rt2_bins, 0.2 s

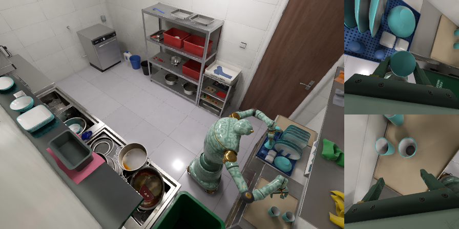R 540 -377 996, 31 -18 -93, -93 -28 -25, 97. L 507 148 1008, 31 -35 -88, -28 -92 27, 60. Base. Camera -202 -1011 2499, -19 62 -76, 95 30 1

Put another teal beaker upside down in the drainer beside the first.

0 128 110 123 109 137 111 30 129 149 127 156 115 119 139 128 128 128
